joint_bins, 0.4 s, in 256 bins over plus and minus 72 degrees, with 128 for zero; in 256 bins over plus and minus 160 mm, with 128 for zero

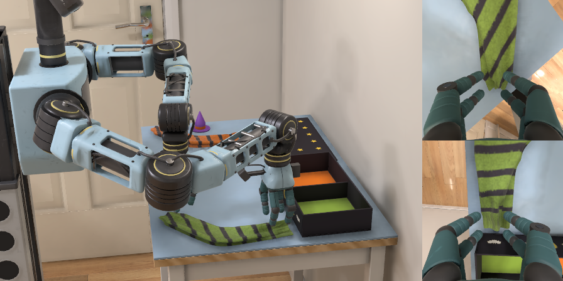R joints 70 40 -67 82 73 -97 -57, 545 -232 53, 0 0 -100, -8 100 0, 36, tips 18 -27 131, 19 26 131, -19 26 131, -19 -26 131. L joints 93 -6 -99 93 92 -81 138, 324 -124 51, 0 0 -100, -77 -63 0, 31, tips 18 25 131, 19 -22 130, -19 -22 131, -19 23 131. Torso joints 603. Base. Camera 224 -1644 861, 11 91 -39, 99 -13 -3

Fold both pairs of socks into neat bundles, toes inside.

133 131 129 137 133 121 131 92 128 128 128 128 128 128 128 128 128 128 128 128 129 141 128 143 127 128 120 92 128 128 128 128 128 128 128 128 128 128 128 128 128 128 128 128
